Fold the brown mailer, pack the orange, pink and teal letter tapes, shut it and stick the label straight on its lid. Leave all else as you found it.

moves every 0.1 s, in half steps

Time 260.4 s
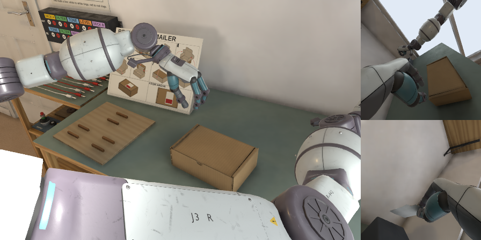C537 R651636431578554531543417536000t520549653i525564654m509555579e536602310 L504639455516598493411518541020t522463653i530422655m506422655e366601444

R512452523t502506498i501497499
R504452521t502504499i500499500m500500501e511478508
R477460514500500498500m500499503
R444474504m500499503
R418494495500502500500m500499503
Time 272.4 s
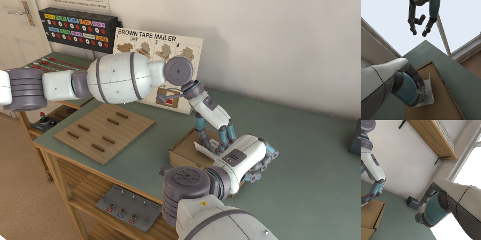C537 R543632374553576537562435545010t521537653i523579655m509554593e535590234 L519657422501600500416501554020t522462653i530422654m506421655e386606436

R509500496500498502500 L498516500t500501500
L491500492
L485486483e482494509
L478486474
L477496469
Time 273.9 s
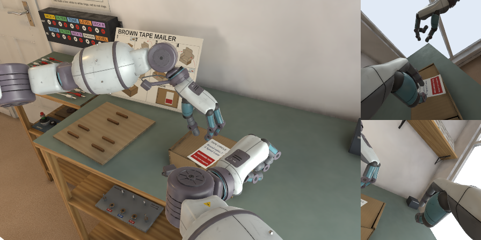C537 R544632374552576538562436545010t521537653i523579655m509554593e536588233 L510646429506600498414506551020t521463653i530422654m506421655e376604440

L473478603494490489500
L474480599494490489500e460490517
L476482589494490491500
L479482573495492493500
L485488550497496495500
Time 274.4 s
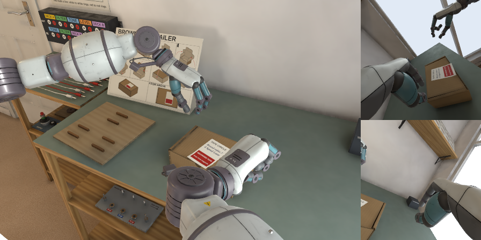C537 R544632374552577538562436545010t521537653i523579655m509554593e536588233 L504640452515599493411516543020t521463653i530422654m506421655e367601444

L492494531499498496500
L497500516500498498500
L498500510
R500502500
hold
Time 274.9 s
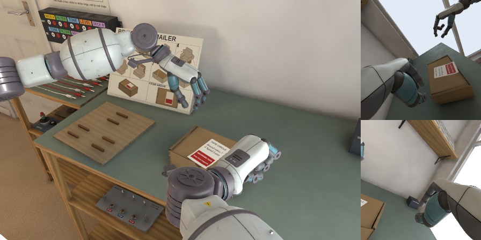C537 R544632374552577538562436545010t521537653i523579655m509554593e536588233 L504640456516598493411518542020t521463653i530422654m506421655e366601444

hold
hold
R470516517494510497500t500498500i499502500e488560543 L495518483498508498500t500502500i500497500m500498500
R443530534487520492500t500495500i499505500e469622584 L490536468498516498500t500505500i500495500m500495500
R427536546485524491500t500491500i499508500e450650607 L484548463498520498500
R424534549485526491500i499507500e440640615 L486538465498520498500
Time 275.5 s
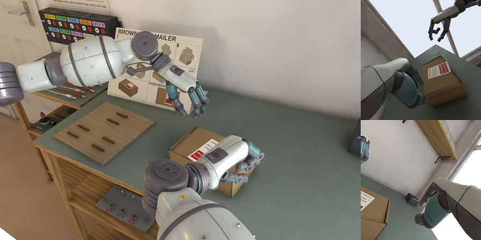C537 R535637379559577526565436542017t521532653i523584655m509554593e530608246 L502646450517598491416519550028t521466653i530418654m506417654e365605442

R424536547486526489500e433626622 L488540465498520498500
R426538548486526489500e429610623 L491538470498516498500
R430540548487524492500e421596610 L494536479498510500500
R442532549491518492500e409586585 L498528489
R457530545495514495500e405576556 L500522498500502500500
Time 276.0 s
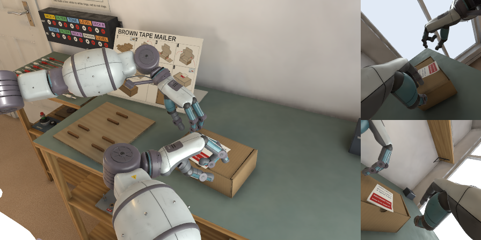C537 R517646391568573504568435535023t521528653i522588655m509554593e510636275 L500655444517598488423521560030t521467653i530417654m506416655e365609439

R469530539498510498500e412564539 L498526498
R477524538503506496500e423550531 L500518498
R479526537503504496500e428542528 L500512500
R481524537503504496500e428538528
R481524535503504496500e428534526
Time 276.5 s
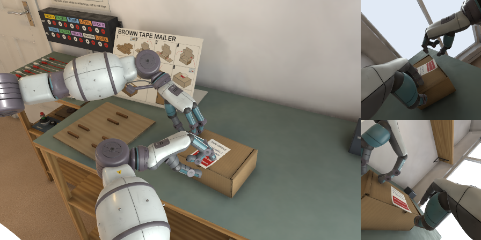C537 R511654401570572499569434530023t521528653i522588655m509554593e488649284 L500658443517598488423521560030t521467653i530417654m506417654e366610438

R484520530503504496500e439526522
R491512519e465512514
R496506509
hold
R500502500
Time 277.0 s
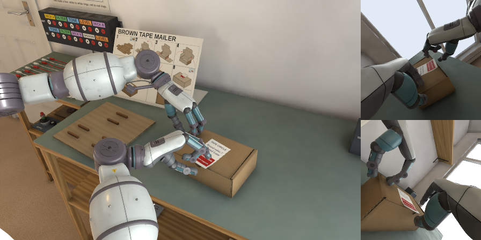C537 R508657405571571499568432528023t521528653i522588655m509554593e480653288 L500658444517598488423521560030t521467653i530417654m506417654e366610438

Lm500500501
hold
R504500501
R514502501 L498506500
R520502502 L498508498
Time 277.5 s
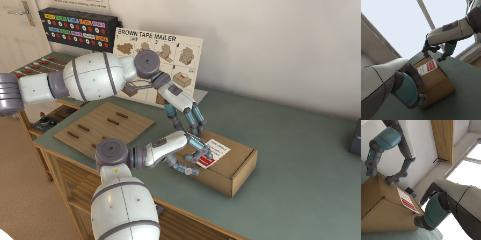C537 R510657405571571499568432528023t521528653i522588655m509554593e480653287 L500658444518598488423522560030t521468653i530417654m506417654e365610438

R522502502 L498510498
R520498502 L498512498
R514492501
R506488501
R502486502
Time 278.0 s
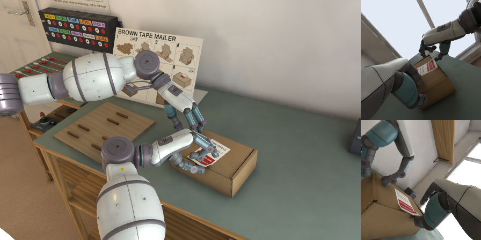C537 R513655405571571499568432528023t521528653i522588655m509554593e482652287 L500658443518598488423522560030t521468653i530417654m506417654e365611438

R503484505
R503486509 Lm500498501
R502488511 Lm500498502
R502490513
R502492513
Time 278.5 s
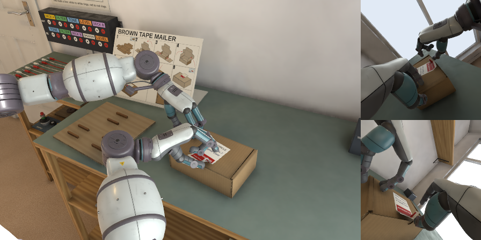C537 R514652407571571499568432528025t520526653i522588655m509554593e482652289 L500658443518598488423522560030t521468653i530417654m506417654e365611438

R499496514t501501500
R499498514 Lm500498502
R499498514t504504500e506498513
R502498513
R502500511t507506499 Lm500497502
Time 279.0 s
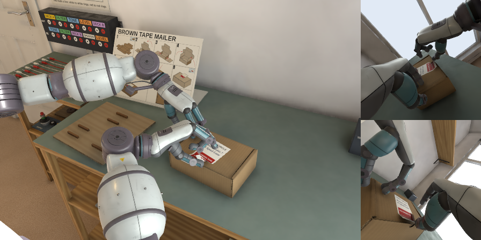C537 R513652410570571499568433528027t516524654i522588655m509554593e483651292 L500658443518598488423522560030t521468653i530417654m505417654e365611438

R501500506t509507499
Rt505504499 Lm501497502
Rt499499500
R500500498
R497502493 L498510498499500504500
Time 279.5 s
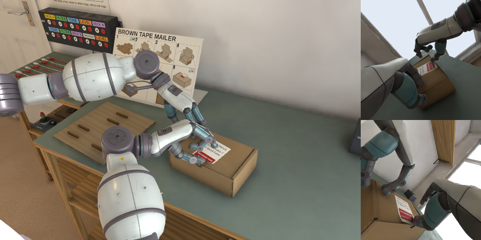C537 R513652410571571499568432528022t522528653i522588655m509554593e483652293 L500658443518598488423522560030t521468653i530417654m506417655e365611438

R496502491
R494502489
R494502489
R494504489
R496502491
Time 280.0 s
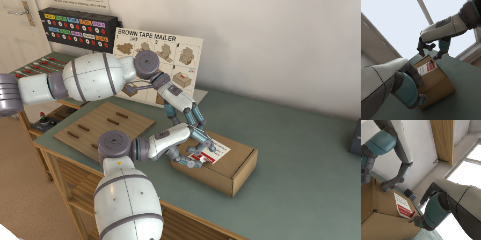C537 R511652407571571499568432528023t522528653i522588655m509554593e482652290 L500658443518598488423522559030t521468653i530417654m506417655e365611438

R497500495
hold
hold
hold
hold
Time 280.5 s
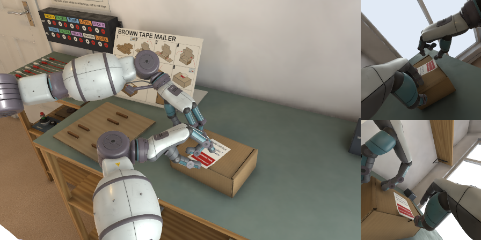C537 R511652406571571499568432528023t522528653i522588655m509554593e482652289 L500658443518598488423522559030t521468653i530417654m506417655e365611438

R503512496 Lm500498501
R503522494
R505522497
R508516501
R508506503
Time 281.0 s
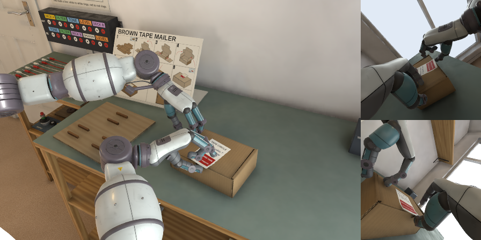C537 R512656406571571499568432528023t522528653i522588655m509554593e481652288 L500658443518598488423522559030t521468653i530417654m506416654e365611438

R505498505
R503490505
R504486503e509496504
R503486505 Lm500498502
R507488507
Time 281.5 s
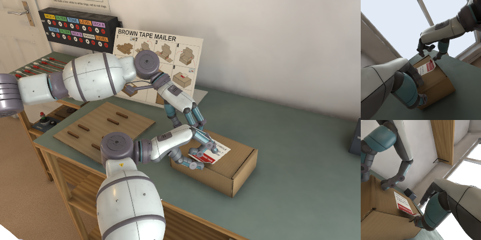C537 R513653407571571499568432528023t522528653i522588655m509554593e483652289 L500658443518598488423522559030t521468653i530417654m506417654e365611438

R509490508
R509492508
R510496510
R512498510t501504500
Rt503505500
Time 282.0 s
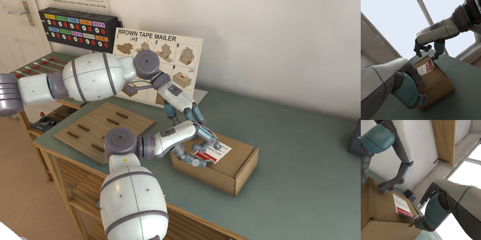C537 R516651409571571499568433528025t520526653i522588655m509554593e483651291 L500658443518598488423522559030t521468653i530417654m506416655e365611438

Rt504506500
Rt501501500
Lm500499501
Rt499501500i500498500
R503500505495500505500t500504500i501495500
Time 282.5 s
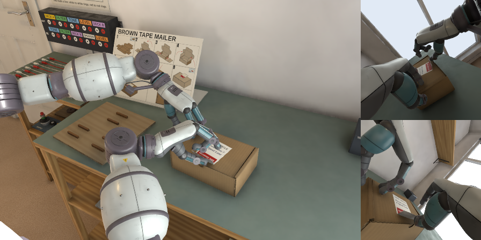C537 R516652409570571499568433528021t521529653i522587655m509554593e483651291 L500658443518598488423522559030t521468653i530417654m505416655e365611438

R503502507492500511500
R505502507490500512500t500504500i501495500
R505502507488498512500t499504500i500495500 Lm501500500
R505502507488500512500t499504500i500495500
R505504505490500512500t500504500e505496519
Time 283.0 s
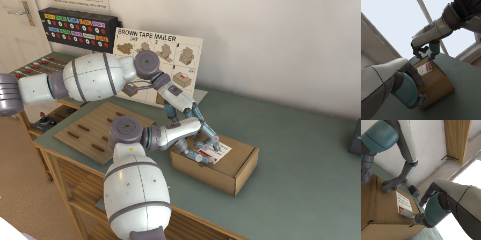C537 R516652410562578491575444535011t521536653i523579655m509554593e483651295 L500658443518598488423522560030t521468653i530417654m506416654e365611438

R503506505489500514500t501506499i501493499m500500499
R503504505487500514500t501500500i500499500m499500500
R501506504490500510500t500500501i500501500
R501506504493500507500t500499501
R502508502495500505500 Lm500501501
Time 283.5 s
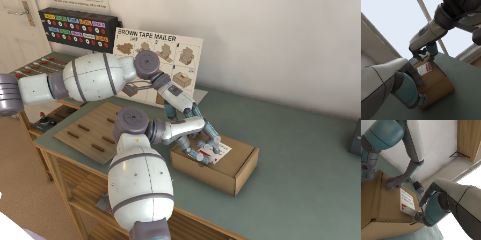C537 R516654411554582484580455539008t522538654i524578655m508554593e483651299 L500658443518598488423522560031t521468653i530417654m506416654e365611438

R504508503497500506500m501500500
R502506500497500504500
Lm500501501
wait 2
R498502500t500505499i500498500
R496504499t500507499i500496500
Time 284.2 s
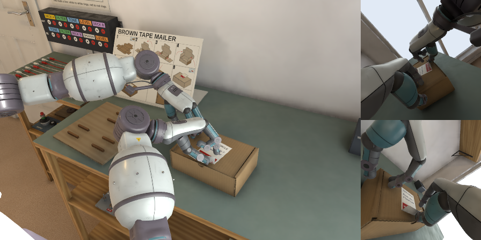C537 R516655411553583483581457540006t522540653i524577655m509554593e483651300 L500658443518598487423522560030t521468653i530417654m506417655e365611438

R496504499e490504498
R496502499i501496500e480508496
R496502499t500498500i500496500e474510497
R496502499i500496500e474510497
R496504499i500496500e482508497
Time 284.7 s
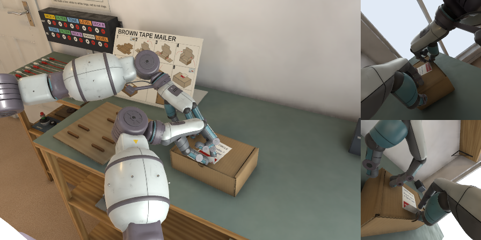C537 R515656410552583483581457540001t521541653i524571655m509554593e478653299 L500658443518598487423522560030t521468653i530417654m506416655e365611438

R496504499i500496500
Ri500495500
Rt500499500i500497500
R500502500t501504499i501496498m500500499
R500500500t501510498i501491497m500499496
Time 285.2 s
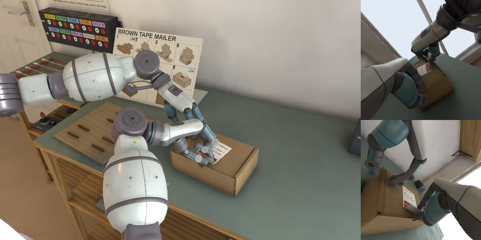C537 R515656410553583483581457540000t521544652i525564654m509554593e477653299 L500658443518598487423522560030t521468653i530417654m506417655e365611438

R500494500505500495500t502514496i502489495
R500486500510500490500t501507498i501495498m500500496
R502482500510500488500t501508498i501495498m500500496
R502484502510500490500t501509498i501494498m500500496
R502486502510500490500t501510497i501493497m500500496
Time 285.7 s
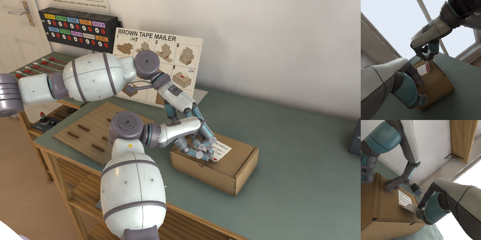C537 R515652410559580490577447536000t522546652i526563654m509554586e477653297 L500658443518598487423522560030t521468653i530417654m506417655e365611438

R504488503510500490500t501511496i501491496m500500496 L498512500
R504488503510500490500t501513496i502490496m500500496
R502488502508500491500i502489496m500500496
R502496502505500495500t501507498i501494498m500501497
R502500502503500496500t500502499i500498499m500501498
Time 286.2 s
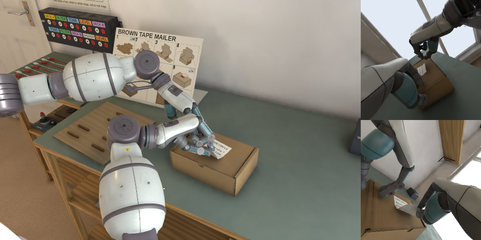C537 R516649411565576495573439532000t522547652i526563654m509555580e478653295 L500658443518598487423522560030t521468653i530417654m506417655e365611438

Rm500502498
hold
R502500500
hold
hold
